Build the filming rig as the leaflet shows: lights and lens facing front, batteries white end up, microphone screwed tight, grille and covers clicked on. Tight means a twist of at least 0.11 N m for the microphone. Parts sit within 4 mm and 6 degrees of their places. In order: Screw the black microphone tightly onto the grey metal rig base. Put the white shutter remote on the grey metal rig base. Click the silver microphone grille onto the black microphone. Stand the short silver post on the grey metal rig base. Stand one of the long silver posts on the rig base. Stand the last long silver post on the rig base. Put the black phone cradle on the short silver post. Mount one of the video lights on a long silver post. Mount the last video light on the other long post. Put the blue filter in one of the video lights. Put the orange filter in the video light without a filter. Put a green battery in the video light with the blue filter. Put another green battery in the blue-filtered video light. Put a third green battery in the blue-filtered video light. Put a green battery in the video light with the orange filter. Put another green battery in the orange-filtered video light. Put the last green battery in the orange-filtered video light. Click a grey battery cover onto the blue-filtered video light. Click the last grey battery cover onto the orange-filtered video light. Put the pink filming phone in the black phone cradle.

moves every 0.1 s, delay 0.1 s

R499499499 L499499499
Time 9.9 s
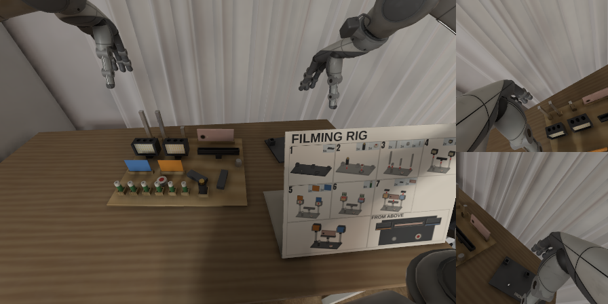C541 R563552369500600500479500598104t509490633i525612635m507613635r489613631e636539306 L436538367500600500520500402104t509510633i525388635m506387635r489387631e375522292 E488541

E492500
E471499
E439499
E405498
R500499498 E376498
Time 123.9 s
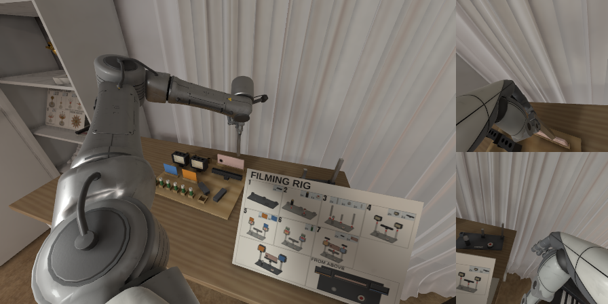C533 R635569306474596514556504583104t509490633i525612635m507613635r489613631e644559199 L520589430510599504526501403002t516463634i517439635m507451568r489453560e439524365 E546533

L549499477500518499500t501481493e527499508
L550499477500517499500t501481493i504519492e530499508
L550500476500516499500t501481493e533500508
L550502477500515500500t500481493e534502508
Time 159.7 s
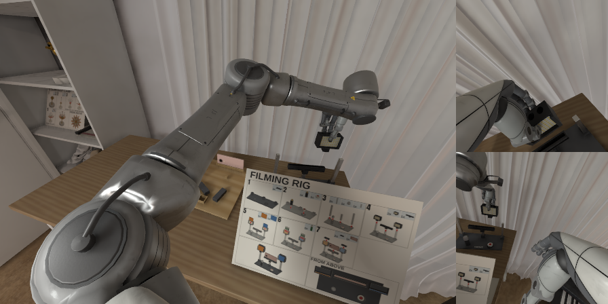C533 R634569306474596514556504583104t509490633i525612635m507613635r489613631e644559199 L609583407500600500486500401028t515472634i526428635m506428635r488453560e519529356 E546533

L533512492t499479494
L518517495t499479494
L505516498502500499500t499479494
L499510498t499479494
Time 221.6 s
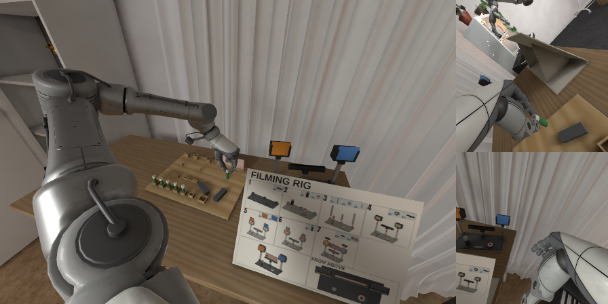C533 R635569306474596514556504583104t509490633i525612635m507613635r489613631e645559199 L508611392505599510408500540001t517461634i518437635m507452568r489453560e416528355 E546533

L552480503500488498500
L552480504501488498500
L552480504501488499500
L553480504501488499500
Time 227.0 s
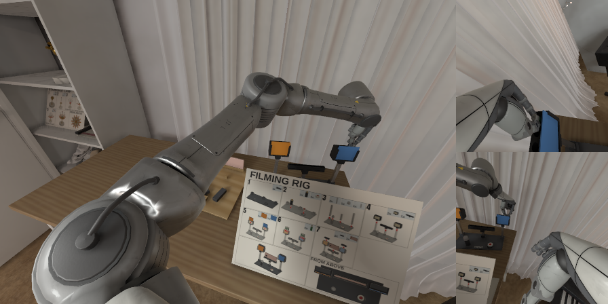C533 R634569306474595514556504583104t509490633i525612635m507613635r489613631e644559200 L627591404500599512409505459001t517461634i518437635m507452568r489453560e520533357 E546533

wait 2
Lt502493498i501508497
L498499497t500499500i500501500
L498497498t500501500i500499500
L499495498
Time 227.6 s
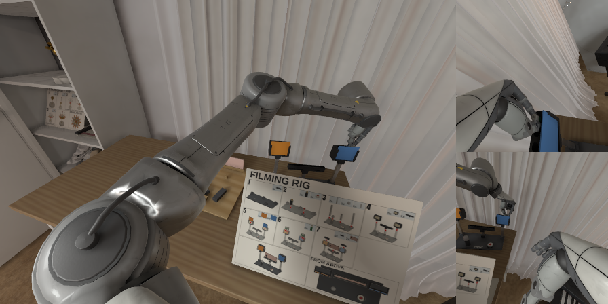C533 R634569306474595514556504583104t509490633i525612635m507613635r489613631e644559200 L627591404500599512409505459002t517462634i517435635m507452568r489453560e519533357 E546533

L498488497t500501500
L495482496i500499500
L481480496500502500500t500504500i500496500e487489505
L466484496500504500500t499506500i499495500m500500502r500502504
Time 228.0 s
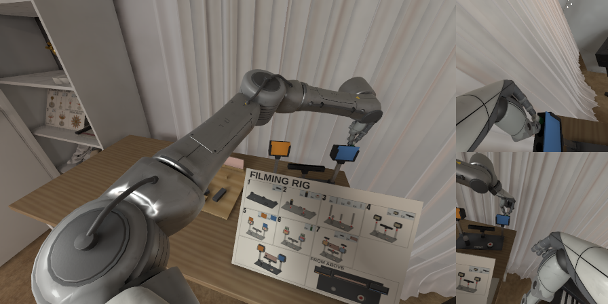C533 R634569306474595514556504583104t509490633i525612635m507613635r489613631e643559199 L626586404500599512409505460004t516463634i518434635m507452568r489453560e516529358 E546533

L452493495500505500500m500501508r500501505
L445503494500507501500i499498500m500501509r500501506
L443509494500508501500r500501506
L444511494500509501500m499500505r500501505e449501514
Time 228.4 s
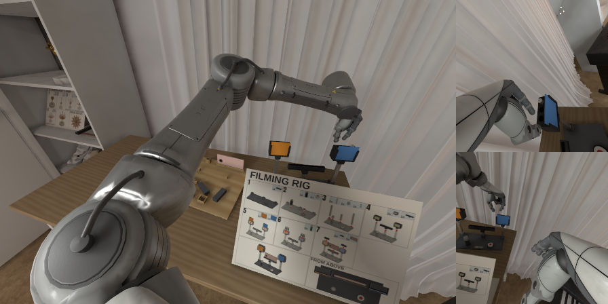C533 R634569306474595514556504583104t509490633i525612635m507613635r489613631e644559200 L609584403501599513406505466012t515469634i517429635m507453575r489455565e499524365 E546533

L444511494499509501500t500501500m499500502r500501504e450503511
L443511494499510501500m500500502r500501502e451504508
L443511494499510501500e452505505
L443511494499511501500
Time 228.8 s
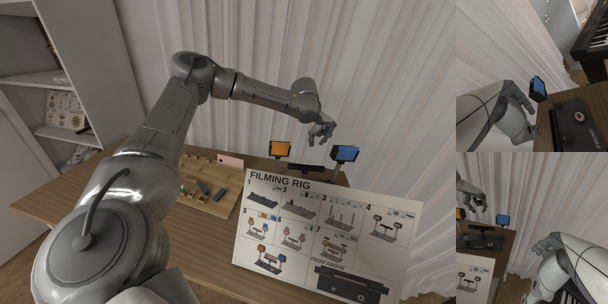C533 R634569306474595514556504583104t509490633i525612635m507613635r489613631e644559199 L584589401502599513402505481013t515470634i517429635m507453579r489456571e469523370 E546533

L443511494499511502500m500500501
L443510494499512502500
L443511493499512502500
L444511494500512501500
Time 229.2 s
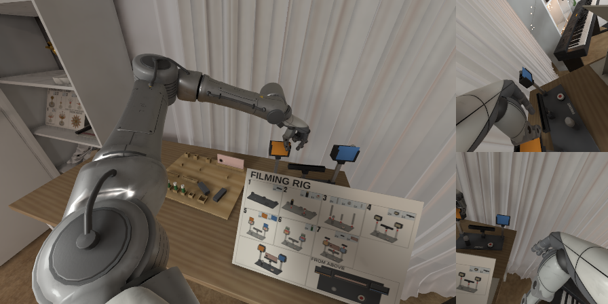C533 R634569306474595514556504583104t509490633i525612635m507613635r489613631e644559199 L561594400503599513400504497013t515470634i517429635m507453580r489457571e448525368 E546533

L444511494500512501500e462505491
L443510494499512501500e464504489
L443510494499512502500e466505488
L444511494499512502500e469506487
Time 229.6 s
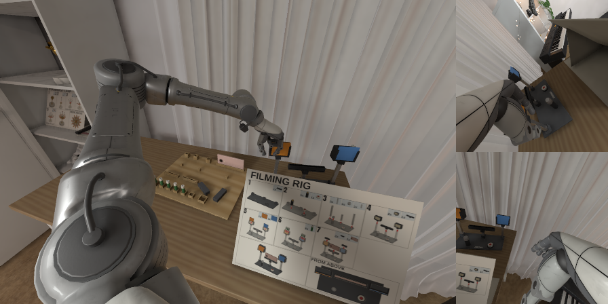C533 R635569306474595514556504583104t509490633i525612635m507613635r489613631e644559199 L538598398505599512401503514013t515470634i517429635m507453580r489457571e429527363 E546533

L444511494499512502500e471505486
L444510494499512501500e472504485
L444510494500512501500e475502485
L443510495500511501500
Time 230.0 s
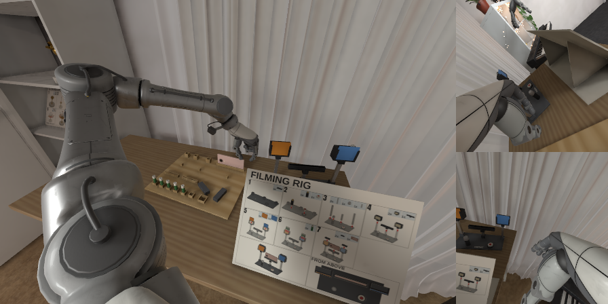C533 R635569306474595514556504583104t509490633i525612635m507613635r489613631e644559199 L515603396506599512405502530013t515470634i517429635m507453580r489457571e415528354 E546533

L443510495499511502500
L443510495499511502500
L444511494499511501500
L444511494500510501500
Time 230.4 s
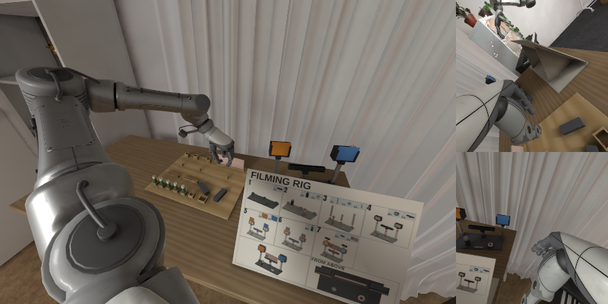C533 R635569306474595514556504583104t509490633i525612635m507613635r489613631e644559199 L495607395507599511410501543013t515470634i517429635m507453580r489457571e407528348 E546533

L444510495500509501500
L444511495500509502500
L445515495499508502500
L448520495499507501500
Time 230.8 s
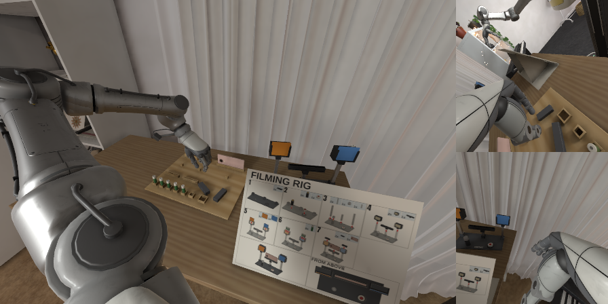C533 R635569306474595514556504583104t509490633i525612635m507613635r489613631e645559199 L469612393508599511417500556013t515470634i517429635m507453580r489457571e399527339 E546533

L459527496500506501500
L472532497
L487529497
L496521498
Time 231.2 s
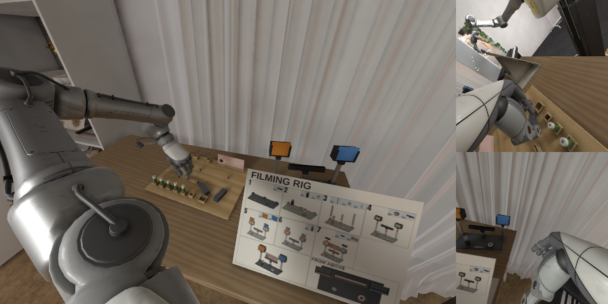C533 R635569306474595514556504583104t509490633i525612635m507613635r489613631e645559199 L455622392508599510421500561013t515470634i517429635m507453580r489457571e399527339 E546533

L500511498
hold
hold
hold
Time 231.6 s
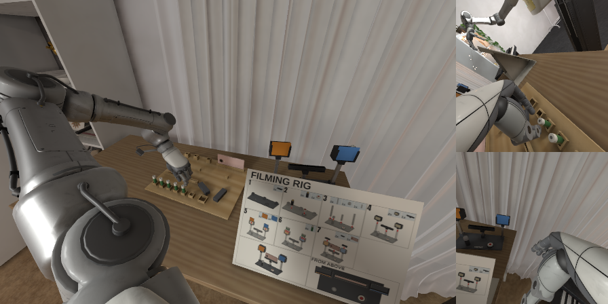C533 R635569306474595514556504583104t509490633i525612635m507613635r489613631e645559199 L454628392507599510421500561013t515470634i517429635m507453580r489457571e400528341 E546533

hold
hold
L501498499
hold
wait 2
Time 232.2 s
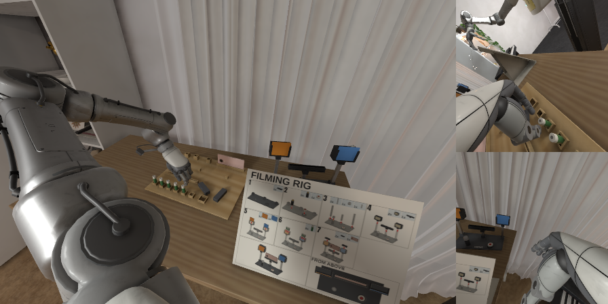C533 R635569306474595514556504583104t509490633i525612635m507613635r489613631e645559199 L454628392507599510421500561013t515470634i517429635m507453580r489457571e400528341 E546533

L500506498500501500500
L500513498
L500515499
L500512499
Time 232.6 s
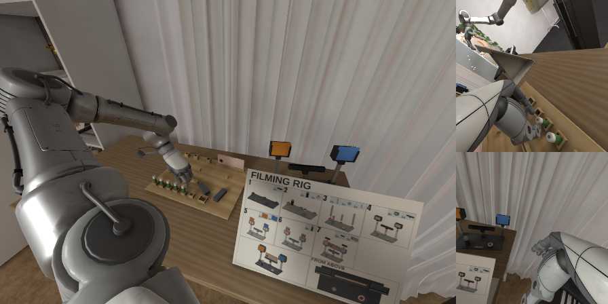C533 R635569306474595514556504583104t509490633i525612635m507613635r489613631e645559199 L454632392507599510422500562013t515470634i517429635m507453580r489457571e401528342 E546533

L500506498
hold
hold
hold
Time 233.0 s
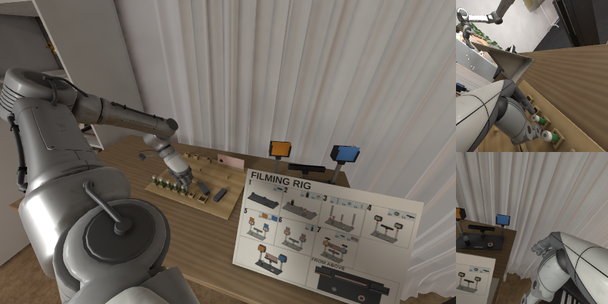C533 R635569306474595514556504583104t509490633i525612635m507613635r489613631e645559199 L454634392507599510422500562013t515470634i517429635m507453580r489457571e402529344 E546533

Lt500499500i500501500
Lt501496500i500504500
hold
Lt500497500i500505500
Lt500497500i500505500
Li500505500
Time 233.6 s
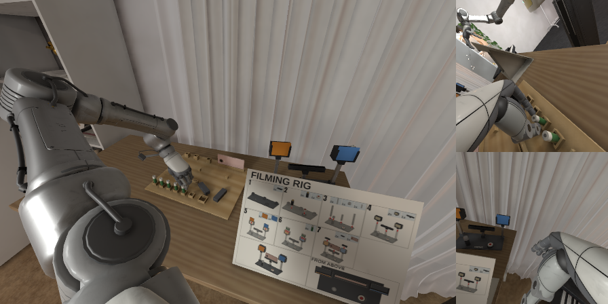C533 R635569306474595514556504583104t509490633i525612635m507613635r489613631e645559199 L454634392507599510422500562006t516466634i517434635m507453580r489457571e402529344 E546533

Lt501497500i501505500
Lt500497500i500501500
Li501504498
Lt500493498i501509497m500500497r500500498
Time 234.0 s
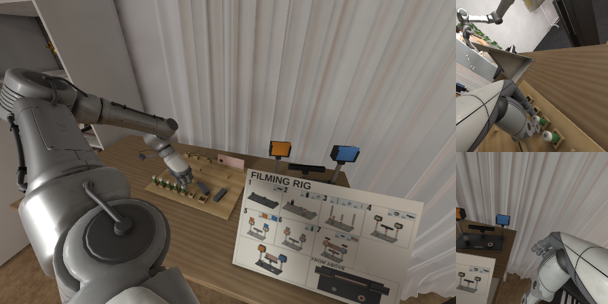C533 R635569306474595514556504583104t509490633i525612635m507613635r489613631e645559199 L454634392507599510422500562003t516464634i517437636m507453580r489457571e402529344 E546533

Lt501487496i502514495r500500497
Lt501487495m500500496r500500497
Lt501486495i502514495m500500497r500500497
Lt501487496m500500497r500500497
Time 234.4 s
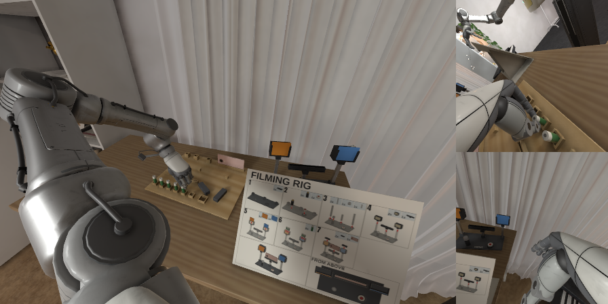C533 R635569306474595514556504583104t509490633i525612635m507613635r489613631e645559199 L454634392507599510422500562001t516463634i517439635m507453576r489456568e402529344 E546533

Lt501487496m500500497r500500497
Lt501487496m500500497r500499497
Lt501487496m500500497r500499497
Lt501487496m500500497r500499497
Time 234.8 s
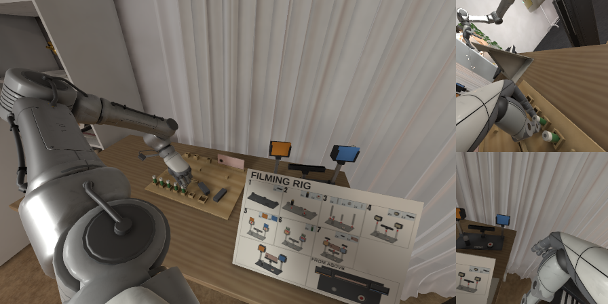C533 R635569306474595514556504583104t509490633i525612635m507613635r489613631e645559199 L454634392507599510422500562001t516463634i517439635m507453573r489456564e402529344 E546533

Lt501487496m500500497
Lt501486496m500500497r500499498
Lt501486496m500499498
Lt501486496r500498499
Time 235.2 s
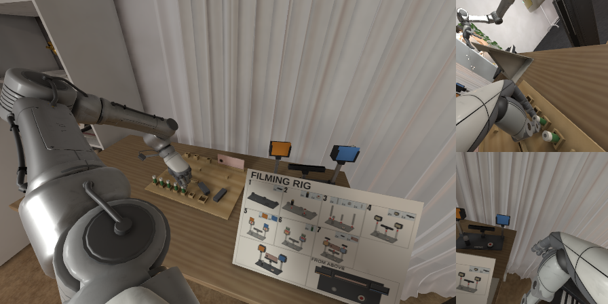C533 R635569306474595514556504583104t509490633i525612635m507613635r489613631e645559199 L454634392507599510422500562001t516463634i517439635m507452568r489454561e402529344 E546533

L500498498t501487495
L500492498t501487495
L500485499t501487496
L500481499t501487496
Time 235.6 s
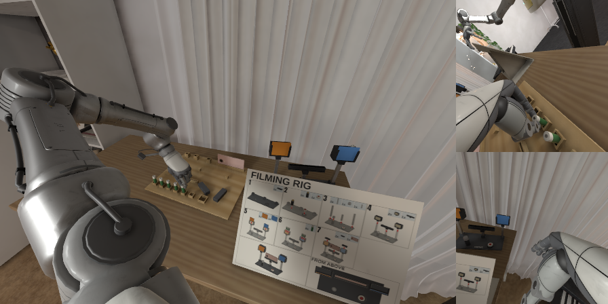C533 R635569306474595514556504583104t509490633i525612635m507613635r489613631e645559199 L454631392507599510422500562001t516463634i517439635m507452568r489453560e401528343 E546533

L500482499t501487496
L500489498t501486496
Lt501486496
Lt501486496
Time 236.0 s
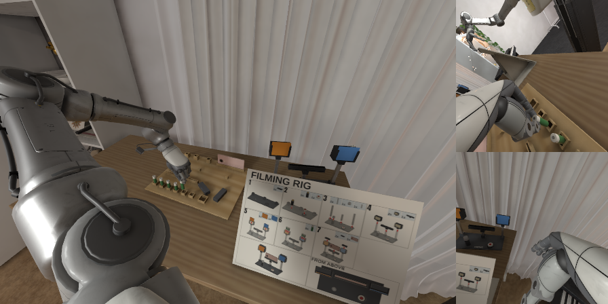C533 R635569306474595514556504583104t509490633i525612635m507613635r489613631e645559199 L454627392507599510422500562001t516463634i517439635m507452568r489453560e400528341 E546533

Lt501486496
L500497498t501486496
L500490498t501486495
L501481498t501486495e498503499
L505468499500499500500t501486495
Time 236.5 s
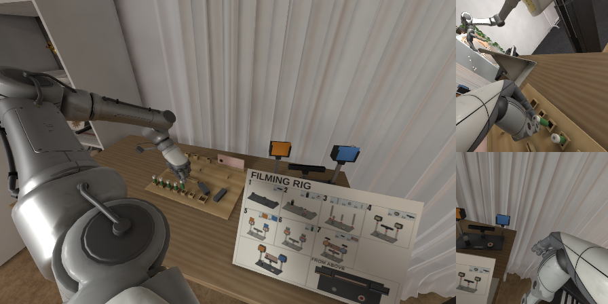C533 R635569306474595514556504583104t509490633i525612635m507613635r489613631e645559199 L454624392507599510422500562001t516463634i517439635m507452568r489453560e398527339 E546533

L512458500t501487496
L524457500500497500500t501488496i502512496m500500499
L537461502500494500500t501487496i502513496
L548470503499492500500t501487496
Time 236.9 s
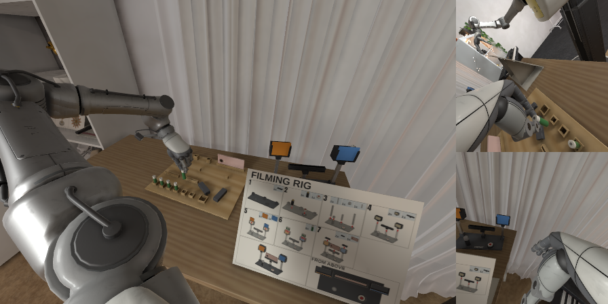C533 R635569306474596514556504583104t509490633i525612635m507613635r489613631e645559199 L461608392507599510420499559001t516463634i517439635m507451568r489453560e397527336 E546533

L554478503499491500500t501487496i502514495
L556483503500490499500t501487496
L556485504501490499500t501487496
L557486503501489499500t501487496
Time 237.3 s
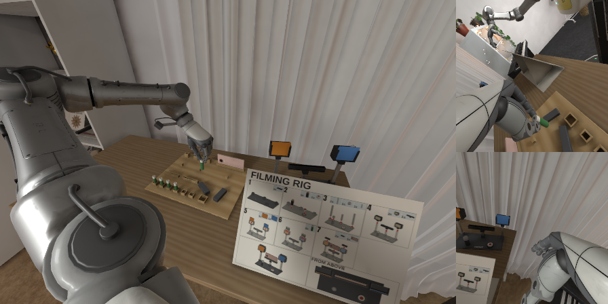C533 R635569306474595514556504583104t509490633i525612635m507613635r489613631e644559199 L480600394505599510413500550001t516463634i517439636m507452567r489453560e401527341 E546533

L557486503500488499500t501487496
L557486503500488499500t501487496
L557486503501488499500t501487496
L557485503501488499500t501487496e536499526
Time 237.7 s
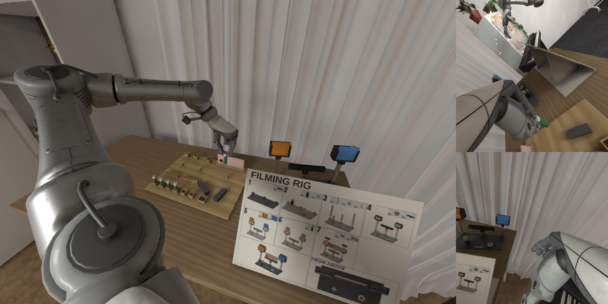C533 R635569306474596514556504583104t509490633i525612635m507613635r489613631e644559199 L507594396503599510406500533001t516463634i517439636m507452567r489453560e413527353 E546533

L557485503501487499500t501487496e539497525
L557485504501487499500t501487496
L557486504501487499500t501487496
L557486504501487500500t501487496
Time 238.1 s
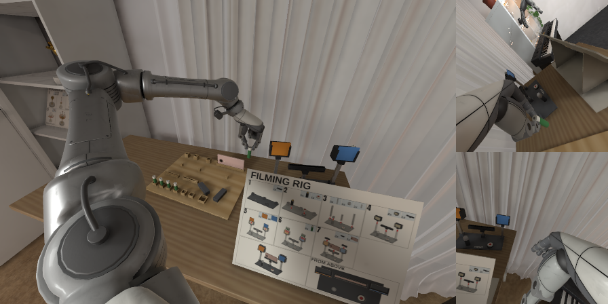C533 R635569306474596514556504583104t509490633i525612635m507613635r489613631e644559199 L530588399501599510401500515001t516463634i517439636m507452567r489453560e428526362 E546533

L557486503501487500500t501487496
L557486503501487499500t501487496e552495516
L557486503502487499500t501487496e554494513
L557486504502488499500t501487496e556495510
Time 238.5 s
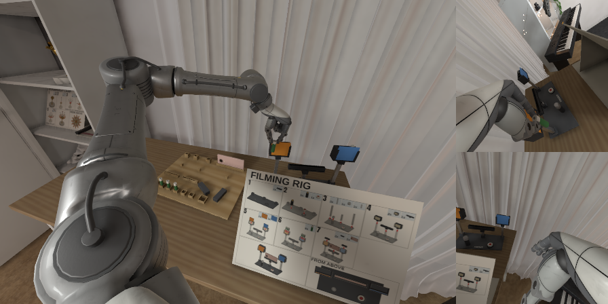C533 R635569306474596514556504583104t509490633i525612635m507613635r489613631e644559199 L551583400499600510400499499001t516463634i517439636m507452567r489453560e443524367 E546533

L557486504501488499500t501487496
L557486504501488500500t501487496
L556486503502488500500t501487496
L556487503502489500500t501487496
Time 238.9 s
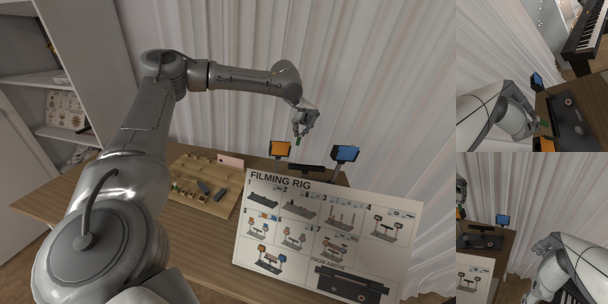C533 R635569306474596514556504583104t509490633i525612635m507613635r489613631e644559199 L577576403497599509402499480001t516463634i517439636m507452567r489453560e471520369 E546533

L556487504501490499500t501487496e566500493
L557487504501491499500t501487496
L556489504502491500500t501487496
L553500503502492500500t501487496
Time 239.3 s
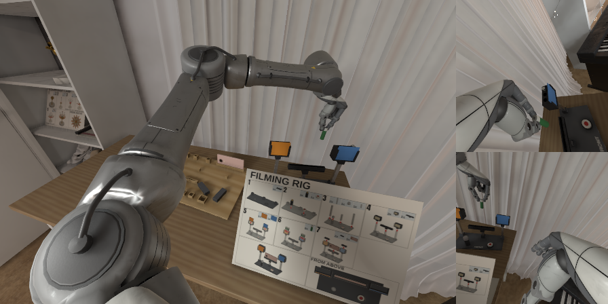C533 R634569306474596514556504583104t509490633i525612635m507613635r489613631e644559199 L597572404496600509405499468001t516463634i517439636m507452567r489453560e489520366 E546533

L546513502502494499500t501487496
L529523501t501487496
L512526501t501487496
L501521500501499500500t501487496e512515498
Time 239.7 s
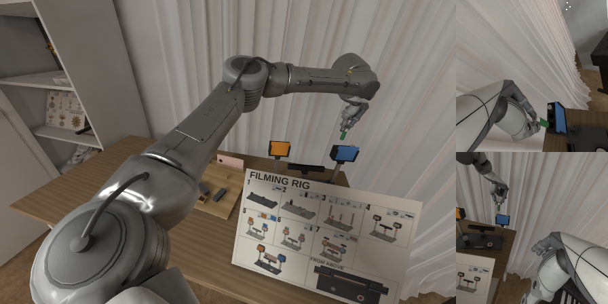C533 R634569306474595514556504583104t509490633i525612635m507613635r489613631e643559200 L616577406495599509408499460001t516463634i517439636m507452567r489453560e511527361 E546533

L498513499t501487496
L499505497t501487496
Lt501487496
Lt501487496
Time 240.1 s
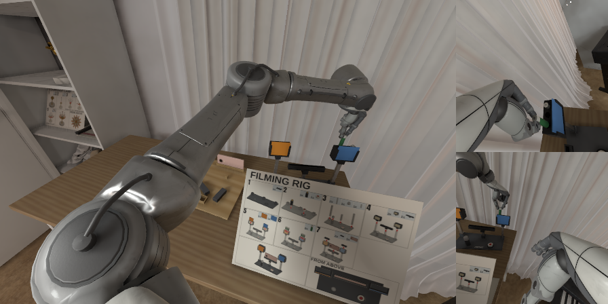C533 R634569306474596514556504583104t509490633i525612635m507613635r489613631e644559199 L617581406495599509409499459001t516463634i517439636m507452567r489453560e512527361 E546533

Lt501487496
L499499498501500499500t501487496
L498500498502501497500t501487496
L497501498502501496500t501487496
